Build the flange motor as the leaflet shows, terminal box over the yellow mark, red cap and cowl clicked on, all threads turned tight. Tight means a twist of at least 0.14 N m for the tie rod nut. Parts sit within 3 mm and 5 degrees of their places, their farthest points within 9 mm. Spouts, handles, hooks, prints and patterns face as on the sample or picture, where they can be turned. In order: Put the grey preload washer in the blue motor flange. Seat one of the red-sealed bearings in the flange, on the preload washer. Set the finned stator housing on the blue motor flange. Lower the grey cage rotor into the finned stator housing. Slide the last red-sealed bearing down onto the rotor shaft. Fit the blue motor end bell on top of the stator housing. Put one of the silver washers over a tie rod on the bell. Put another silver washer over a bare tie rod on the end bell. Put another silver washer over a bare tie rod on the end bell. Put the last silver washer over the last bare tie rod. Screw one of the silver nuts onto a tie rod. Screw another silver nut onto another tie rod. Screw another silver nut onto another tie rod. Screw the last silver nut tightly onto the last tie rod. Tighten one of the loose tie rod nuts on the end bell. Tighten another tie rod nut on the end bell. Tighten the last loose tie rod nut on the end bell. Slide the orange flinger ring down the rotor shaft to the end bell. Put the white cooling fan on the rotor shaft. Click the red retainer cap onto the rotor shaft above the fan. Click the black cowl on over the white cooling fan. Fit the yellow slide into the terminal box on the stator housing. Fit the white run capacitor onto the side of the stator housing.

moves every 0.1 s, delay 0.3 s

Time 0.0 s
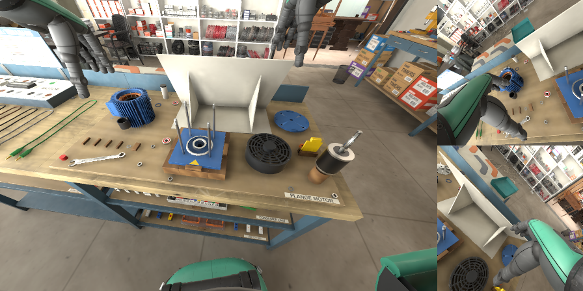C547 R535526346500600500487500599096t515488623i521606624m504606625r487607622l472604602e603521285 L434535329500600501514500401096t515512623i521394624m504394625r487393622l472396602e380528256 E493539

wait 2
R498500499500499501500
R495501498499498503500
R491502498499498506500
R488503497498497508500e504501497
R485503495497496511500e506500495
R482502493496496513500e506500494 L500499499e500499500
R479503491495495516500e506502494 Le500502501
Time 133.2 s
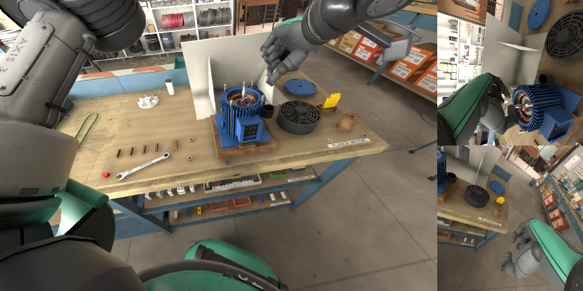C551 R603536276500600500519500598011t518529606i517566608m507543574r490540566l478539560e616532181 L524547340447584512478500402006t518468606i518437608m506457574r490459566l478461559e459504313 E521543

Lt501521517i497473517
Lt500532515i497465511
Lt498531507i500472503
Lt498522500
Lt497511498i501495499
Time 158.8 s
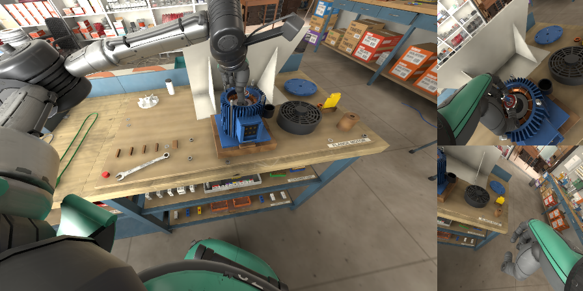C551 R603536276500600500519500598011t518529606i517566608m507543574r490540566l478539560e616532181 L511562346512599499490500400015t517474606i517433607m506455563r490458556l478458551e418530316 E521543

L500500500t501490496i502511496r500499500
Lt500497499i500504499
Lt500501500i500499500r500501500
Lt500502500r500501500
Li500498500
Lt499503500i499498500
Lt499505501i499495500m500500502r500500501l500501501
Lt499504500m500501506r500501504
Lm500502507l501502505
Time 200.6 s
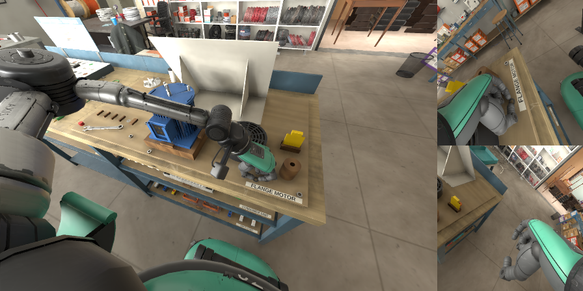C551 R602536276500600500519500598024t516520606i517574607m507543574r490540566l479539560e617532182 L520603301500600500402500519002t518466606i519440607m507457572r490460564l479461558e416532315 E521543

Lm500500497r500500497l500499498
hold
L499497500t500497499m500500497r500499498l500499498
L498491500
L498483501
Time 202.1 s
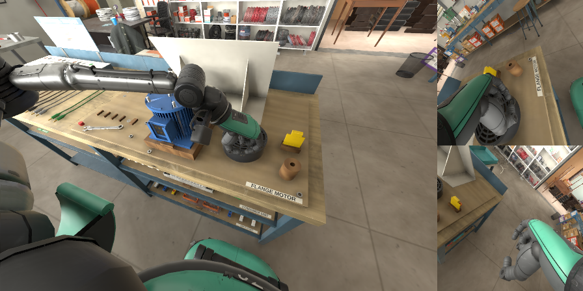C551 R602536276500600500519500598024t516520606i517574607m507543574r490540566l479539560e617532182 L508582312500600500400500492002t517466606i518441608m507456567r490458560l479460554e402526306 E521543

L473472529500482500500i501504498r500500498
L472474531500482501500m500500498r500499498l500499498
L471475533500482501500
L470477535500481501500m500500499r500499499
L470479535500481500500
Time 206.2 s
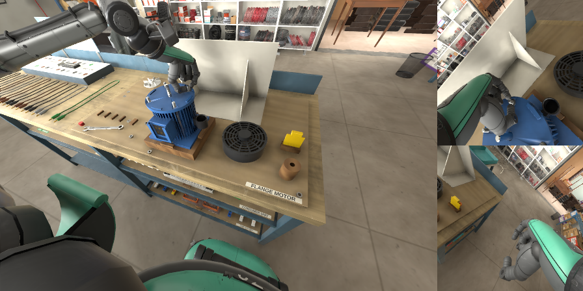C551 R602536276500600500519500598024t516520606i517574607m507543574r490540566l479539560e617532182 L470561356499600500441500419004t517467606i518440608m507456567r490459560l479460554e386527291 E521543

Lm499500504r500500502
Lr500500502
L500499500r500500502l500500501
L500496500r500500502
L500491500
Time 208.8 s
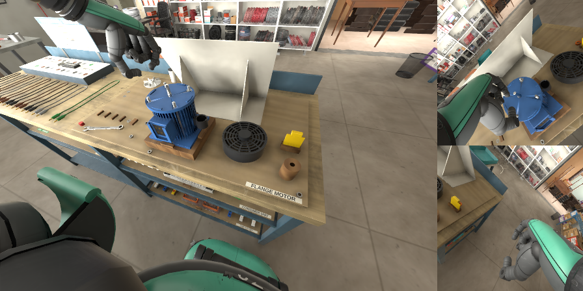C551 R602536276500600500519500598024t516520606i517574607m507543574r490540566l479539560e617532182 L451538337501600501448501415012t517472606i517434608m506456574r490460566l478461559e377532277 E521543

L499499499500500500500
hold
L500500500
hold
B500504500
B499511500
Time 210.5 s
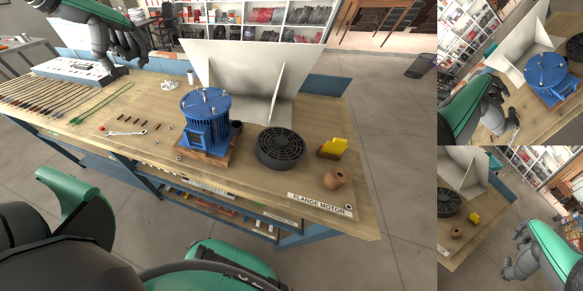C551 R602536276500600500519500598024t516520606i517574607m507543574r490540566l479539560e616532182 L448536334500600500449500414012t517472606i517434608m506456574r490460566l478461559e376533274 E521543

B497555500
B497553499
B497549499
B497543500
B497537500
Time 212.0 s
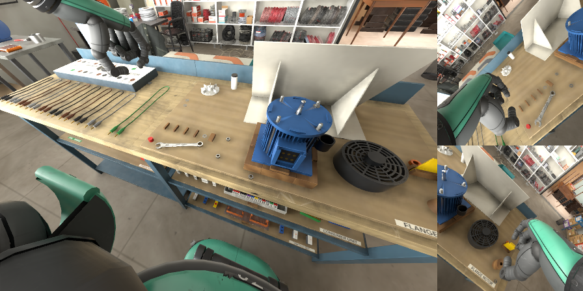C551 R602536276500600500519500598024t516520606i517574607m507543574r490540566l479539560e616532182 L448536334500600500449500414012t517472606i517434608m506456574r490460566l478461559e376534274 E521543

hold
hold
E497500
E479500
E451500
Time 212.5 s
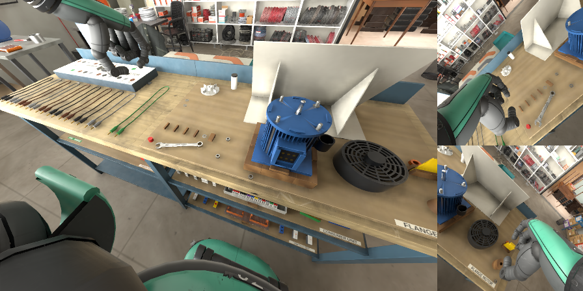C551 R602536276500600500519500598024t516520606i517574607m507543574r490540566l479539560e617532182 L448536334500600500449500414012t517472606i517434608m506456574r490460566l478461559e376533274 E521543

E424500
E415500
E429500
hold
hold
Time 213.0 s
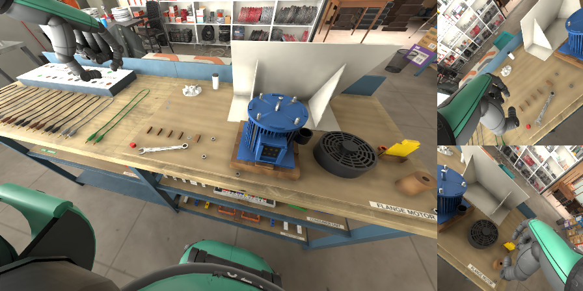C551 R594536292500600500504500600024t516520606i517574607m507543574r490540566l479539560e623532201 L433536326500600500462500407012t517472606i517434608m506456574r490460566l478461559e371533255 E512543

hold
hold
hold
hold
hold
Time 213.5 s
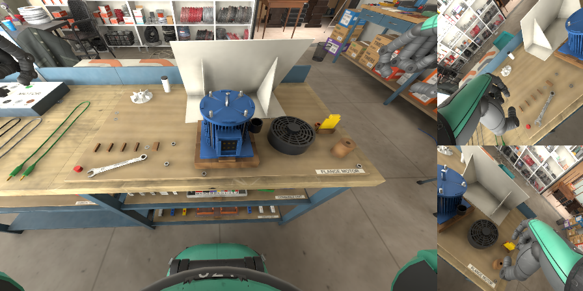C551 R576536313500600500480500598024t516520606i517574607m507543574r490540566l479539560e626532232 L412536307500600500486500401012t517472606i517434608m506456574r490460566l478461559e369533224 E498543

L499503503t500499500i500501500
L497506508500501500500
L495512515
L493518522500502500500
L490525529500503500500i500500499
L488529535501503500500
L487531538501503500500
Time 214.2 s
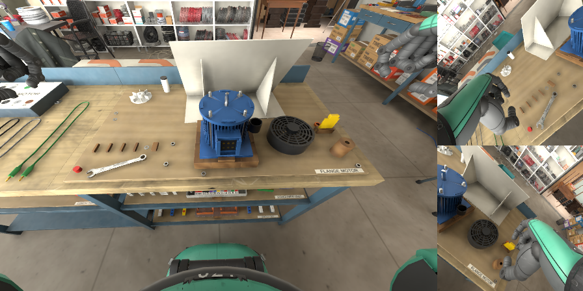C551 R576536313500600500479500598024t516520606i517574607m507543574r490540566l479539560e626532232 L410540312500600500485500401011t517471606i517434608m506456574r490460566l478461559e369533224 E498543

L486532539501503500500
L487532539501503500500
L487532538501503500500
L487532538501503500500
L486533539501503500500
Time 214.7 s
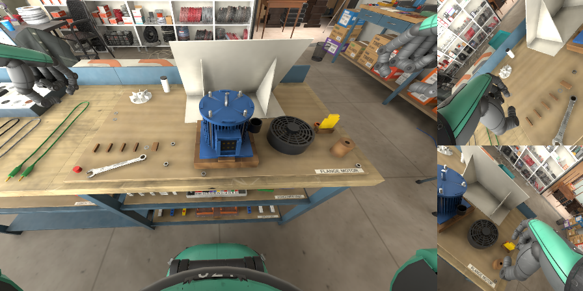C551 R576536313500600500479500598024t516520606i517574607m507543574r490540566l479539560e626532232 L404556330500600499479499402011t517471606i517434608m506456574r490460566l478461559e369532230 E498543

L486532540501503500500
L487532539501503500500e508496531
L487531538501503500500e511497533
L488530536501502500500e512501532
L491529529501502500500e511505526
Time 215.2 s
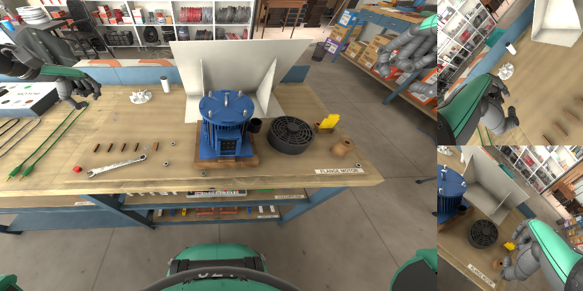C551 R576536313500600500479500598024t516520606i517574607m507543574r490540566l479539560e626532232 L397573351500600499473499404011t517471606i517434607m506456574r490460566l478461559e371530244 E498543

L493527520e509506521
L496519511
L499512503
L500506499
hold
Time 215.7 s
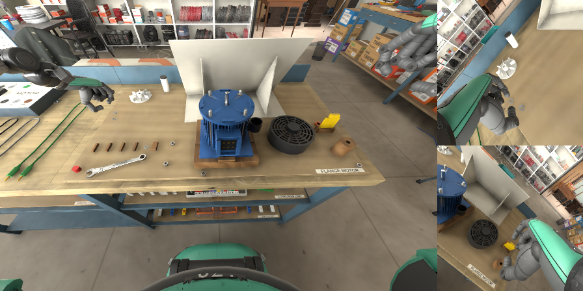C551 R576536313500600500479500598024t516520606i517574607m507543574r490540566l479539560e626532232 L392589365500600499469499405011t517471606i517434607m506456574r490460566l478461559e377531260 E498543

hold
L499504500
L499509500
L498517501
L497522502
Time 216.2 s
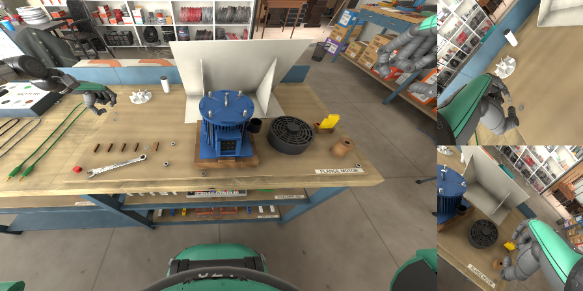C551 R576536313500600500479500598024t516520606i517574607m507543574r490540566l479539560e626532232 L392591366500600500469500405011t517471606i517434607m506456574r490460566l478461559e377532260 E498543

L498523501
L499519500
L499514500
L500509500
L500504500
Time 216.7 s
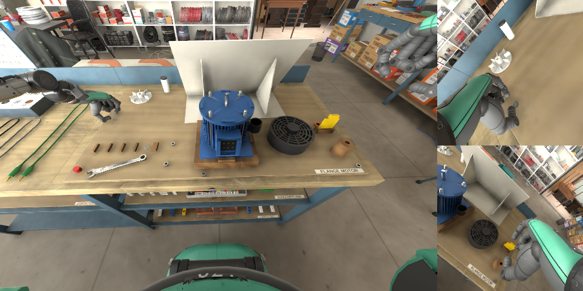C551 R576536313500600500479500598024t516520606i517574607m507543574r490540566l479539560e626532232 L390601366500600500469500405011t517471606i517434607m506456574r490460566l478461559e378535262 E498543

Li500500501
hold
Lt501501500
hold
L501502499
L501501498t500498500i500502501
Lt500495501i500504501
hold
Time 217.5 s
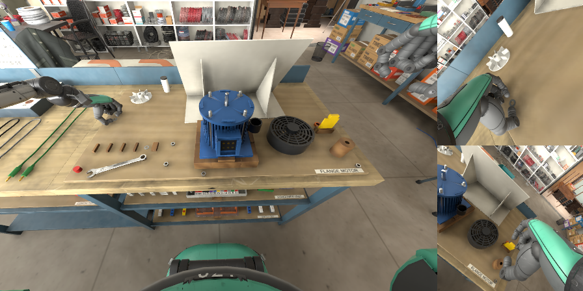C551 R576536313500600500479500598024t516520606i517574607m507543574r490540566l479539560e626532232 L390603366500600500470500405011t518472606i518435607m506456574r490460566l478461559e378536262 E498543

Lt500497500i501505500
Lt500498500i501505500
Li501505500
Lt500498500i500505500
Lt500497500i500505500
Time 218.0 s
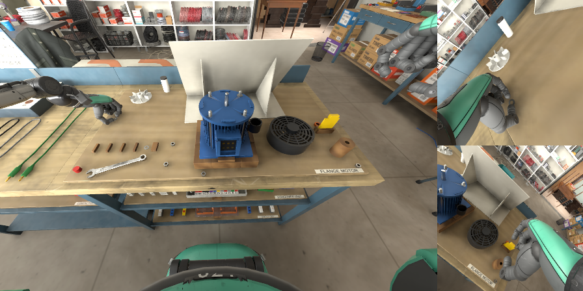C551 R576536313500600500479500598024t516520606i517574607m507543574r490540566l479539560e626532232 L390603366500600500470500405005t518467607i518438608m506457574r490460566l478461559e378536262 E498543

Lt500501500i500501500
Lt501499498i501503498m500500499r500500499l501500499
Lt501498497i501504497m500500497r500500497l501500497
hold
Lt500496498i500504499m500500497r500500497l501500497
Lm500500497r500500497
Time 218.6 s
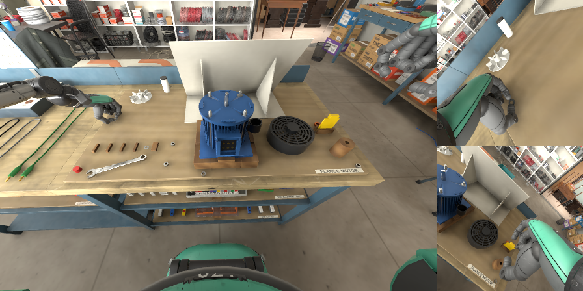C551 R576536313500600500479500598024t516520606i517574607m507543574r490540566l479539560e626532232 L391603366500600500470500405002t518466607i519441608m506457574r490460565l479461559e378536262 E498543

Lm500500497l500500498
L499501499m500500497r500500497l500500498
L499497499
L500490499m500500497r499499498l500499498
L505480499
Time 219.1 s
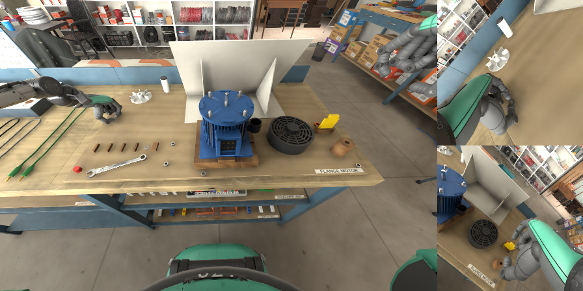C551 R576536313500600500479500598024t516520606i517574607m507543574r490540566l479539560e626532232 L391603366500600500469500405002t518466606i518441608m506456568r491460560l479461555e378536262 E498543

L512474497500499500500
L526474493500497500500t500498499i501503498m500499500r500498500l500499500e496487492
L538476491500496500500m500499501r500499501l500500501e497486493
L545477489500496500500m500500502
L548477488499495500500m500500502r500500501l501500501
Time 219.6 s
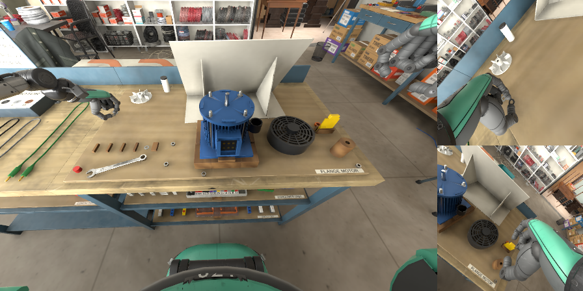C551 R576536313500600500479500598024t516520606i517574607m507543574r490540566l479539560e626532232 L394595365500600500471500404002t518466606i518441608m506456565r490459558l478460553e377532259 E498543

L549477488499495500500r500500501
L550476489500495500500t500497499i500504498
L550476488500495500500r500500499e506487509
L549477488499495500500t500496498i501505498m500500499l500500499e509486513
L549476488499495500500m500500498e510485514
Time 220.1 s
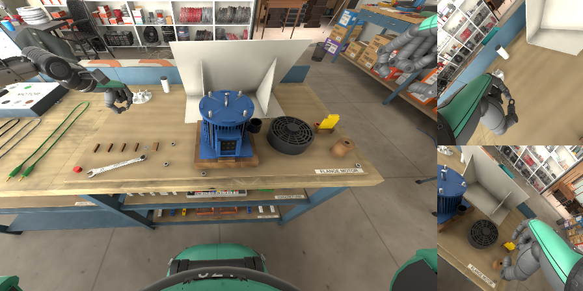C551 R576536313500600500479500598024t516520606i517574607m507543574r490540566l479539560e626532232 L418583360500600500479500402003t518467606i519442608m506456567r490458560l479459554e377527259 E498543

L549477488500495499500r500499499e514485517
L549476488500495499500r500499499
L549476488500495500500
L549477489499495500500
L549477489499495500500e528479523
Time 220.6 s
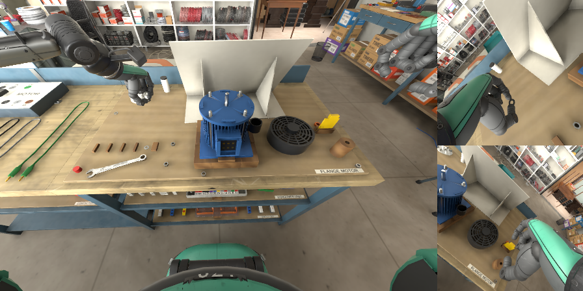C551 R576536313500600500479500598024t516520606i517574607m507543574r490540566l479539560e626532232 L444570353500600501488501401003t518467607i519442608m506456565r490458558l479459553e383520267 E498543

L549476489500495500500
L549476488500495500500
L546477489500495500500
L541481490500496500500
L532487492500497500500e525486510
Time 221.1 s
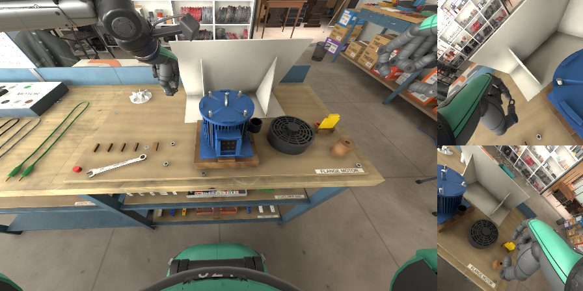C551 R576536313500600500479500598024t516520606i517574607m507543574r490540566l479539560e626532232 L470558347500600500497500400003t518467607i519442608m506456565r490457558l479459553e398509279 E498543

L522494494
L511502497500499500500
L504508499
L501507500
hold
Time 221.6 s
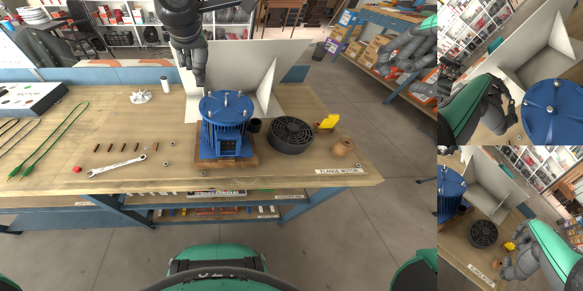C551 R576536313500600500479500598024t516520606i517574607m507543574r490540566l479539560e626532232 L487551343500600500503500400003t518467607i519442608m506456565r490457558l479459553e409504284 E498543

hold
hold
hold
L502503500
L505506501
L505508501
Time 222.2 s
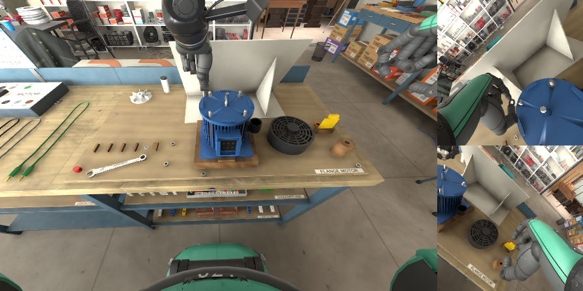C551 R576536313500600500479500598024t516520606i517574607m507543574r490540566l479539560e626532232 L488553343500600500503500400003t518467607i519442608m506456565r490457558l479459553e410505285 E498543

L503507501
L502504500
hold
hold
hold
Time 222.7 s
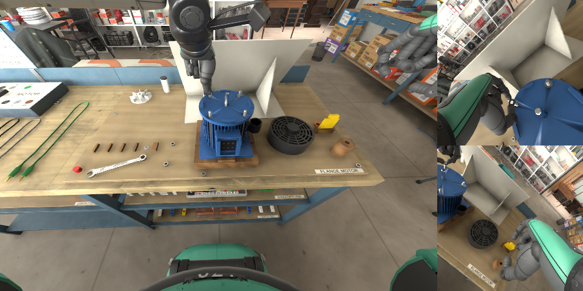C551 R576536313500600500479500598024t516520606i517574607m507543574r490540566l479539560e626532232 L490556343500600500503500400003t518467607i519442608m506456565r490457558l479459553e411506286 E498543

L500502500
L500504500
L500506500
L500506500
L500507499
L500507500
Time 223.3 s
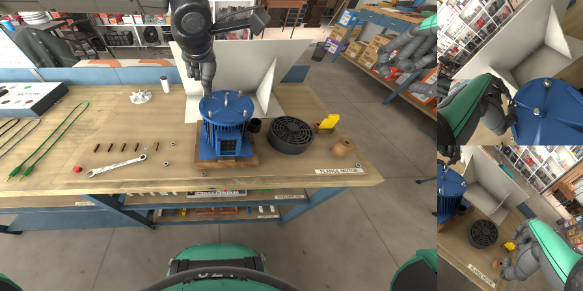C551 R576536313500600500479500598024t516520606i517574607m507543574r490540566l479539560e626532232 L490558343500600500503500400003t518467607i519442608m506456565r490457558l479459553e411506286 E498543

hold
L500501500
hold
hold
Lt500498499i500502498
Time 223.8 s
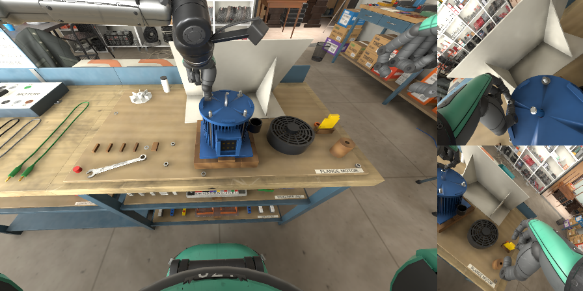C551 R576536313500600500479500598024t516520606i517574607m507543574r490540566l479539560e626532232 L490560343500600500503500400003t518467607i519442608m506456565r490457558l479459553e411507287 E498543

Lt501500500i500501500
Lt500501500i500499500
Lt500502500i500498500
Lt500503500i500497500
Lt499506500i499493500m500501504r500502503l500500502
Lt500504500m500500506r500502504l500500503
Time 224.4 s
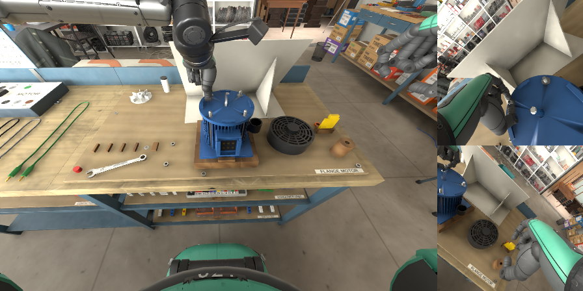C551 R576536313500600500479500598024t516520606i517574607m507543574r490540566l479539560e626532232 L490561343500600500503500400003t518467607i519442608m506456565r490457558l479459553e411507287 E498543

Lt500502500m500500506r500501502l500501503
Lm500500505r500500502l500500503
Lr500500502l500500502
L499498500m500500502l500500502
L499494500r500500502
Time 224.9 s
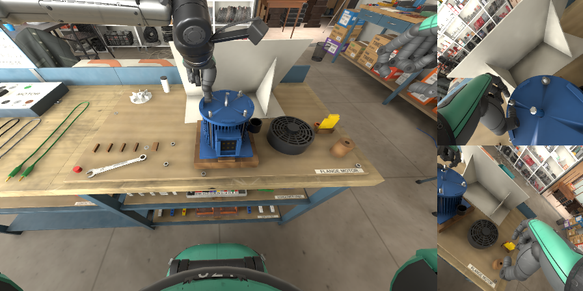C551 R576536313500600500479500598024t516520606i517574607m507543574r490540566l479539560e626532232 L490560343500600500503500400012t518473607i518434608m506456571r490459561l478460556e411507287 E498543

L500488500r500500502
L500482500r500500502e501490496
L500481499l501501501
L500485499r500500501
L500491500
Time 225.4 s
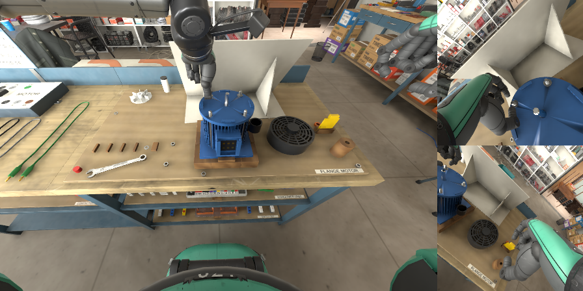C551 R576536313500600500479500598024t516520606i517574607m507543574r490540566l479539560e626532232 L490557344500600500503500400012t518473607i518434608m506456574r490459565l478460558e411507286 E498543

hold
L500499500
hold
hold
L496501501500499500500t500499500
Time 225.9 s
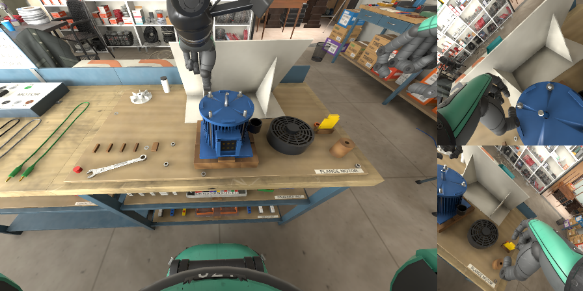C551 R576537313500600500479500598024t516520606i517574607m507543574r490540566l479539560e626532232 L490552343500600500503500400012t518473607i518434608m506456574r490459566l479461559e412504285 E498543

L490503503
L481506506500499500500
L472509508500498500500
L463512511500497500500
L456514513500497500500e474511487
L453515514500497500500e473510484
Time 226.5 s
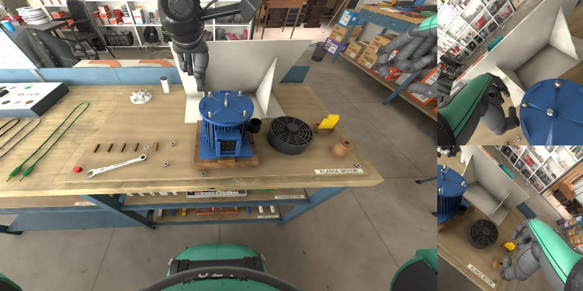C551 R576537314500600500479500598024t516520606i517574607m507543574r490540566l479539560e626532232 L485554345500600500505500400011t518472607i518434608m506456574r490459566l479461559e409505284 E498543

L452515514500496500500
L452515514500496500500
L452516515500496500500
L452516515500496500500
L452515514500496500500e483511485
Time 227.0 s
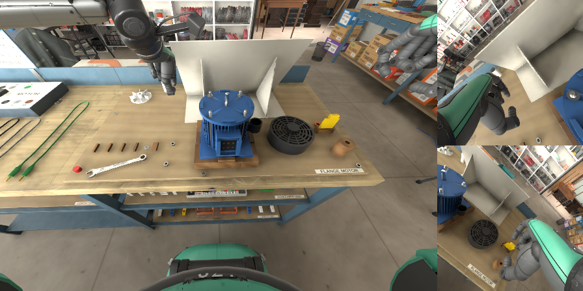C551 R576536313500600500479500598024t516520606i517574607m507543574r490540566l479539560e626532232 L459562353500600500512500401011t518472607i518434608m506456574r490459566l479461559e393513276 E498543

L452515514500497500500e485509485
L452515515501497500500e488509488
L452516515501496500500e489510489
L452515515500496500500
L452515514500496500500
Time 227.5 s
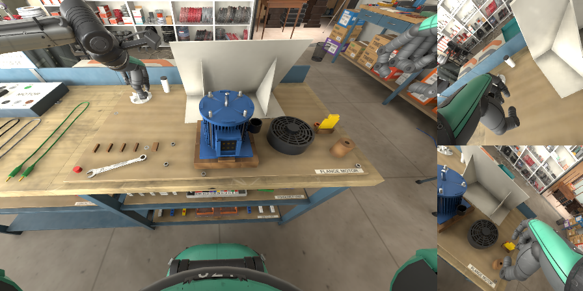C551 R576536313500600500479500598024t516520606i517574607m507543574r490540566l479539560e626532232 L436570360500600500517500401011t518472607i518434608m506456574r490459566l479461559e386518270 E498543

L452515514500496500500
L452515515501497500500
L453515515501497501500e498506498
L455515514500496501500e501504502
L459514513500496500500e502506504
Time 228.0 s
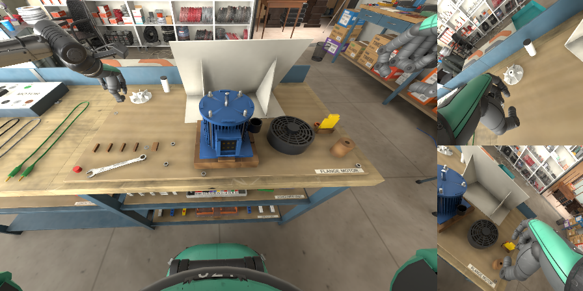C551 R576536313500600500479500598024t516520606i517574607m507543574r490540566l479539560e626532232 L408579368501600500524500403011t518472607i518434608m506456574r490459566l479461559e381524265 E498543

L468516510e502507504
L478516506501499500500
L489515503501499501500
L496512501
L500506500
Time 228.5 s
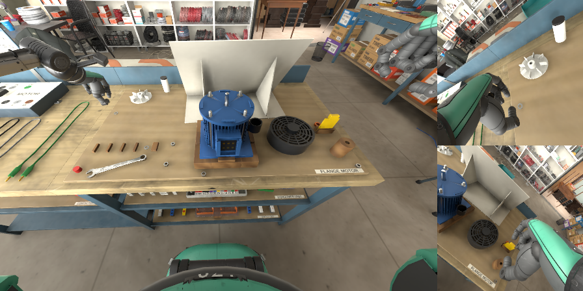C551 R576536313500600500479500598024t516520606i517574607m507543574r490540566l479539560e626532232 L390587374501600499529499404011t518472607i518434608m506456574r490459566l479461559e382527267 E498543

hold
hold
hold
L499503500
L499509501
L499517502
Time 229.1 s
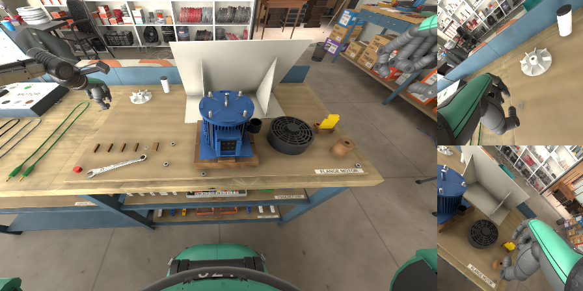C551 R576536313500600500479500598024t516520606i517574607m507543574r490540566l479539560e626532232 L388591374500600500529500404011t518472607i518434608m506456574r490459566l479461559e382529268 E498543

L498522503
L498522502
L499518501
L500513500
L500509500
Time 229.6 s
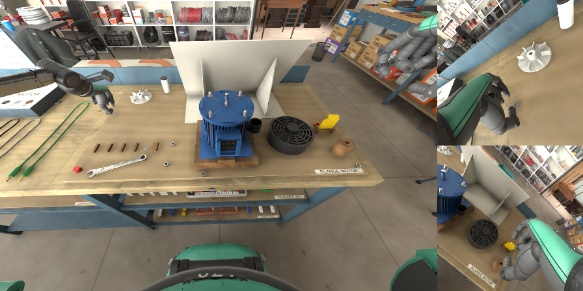C551 R576536313500600500479500598024t516520606i517574607m507543574r490540566l479539560e626532232 L387598375500600500529500404011t518472607i518434608m506456574r490459566l479461559e383531269 E498543

L500505500
L500503499
hold
hold
L500502499
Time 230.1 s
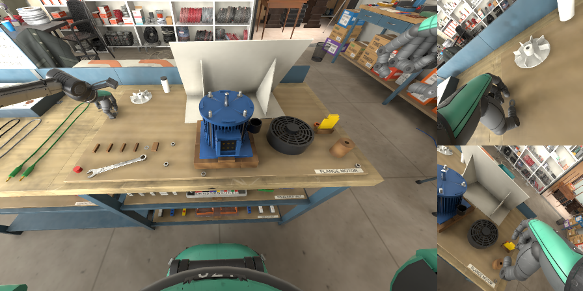C551 R576536314500600500479500598024t516520606i517574607m507543574r490540566l479539560e626532232 L387603376500600501529501404011t518472606i518434607m506456574r490459566l479461559e384534270 E498543

L501501499t500498500i500502501
Lt500496500i500504501
Lt500496500i500505500
L501501499t500497500i501505500
Lt500498500i501505500
Li501505500
Lt500498500i500505500
L500501499t500498500i500505500
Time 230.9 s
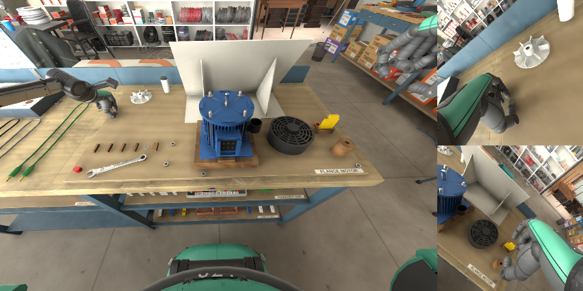C551 R576537313500600500479500598024t516520606i517574607m507543574r490540566l479539560e626532232 L387603376500600500529501404005t518468607i518438608m506456574r490459566l479461559e384533270 E498543

Lt500501499i500501499
Lt500498498i500503498m500500499r500500499l500500499
Li501503498m500500497r500500497l500500497
Lt501497499l501500497
Li501504499m500500497r500500497
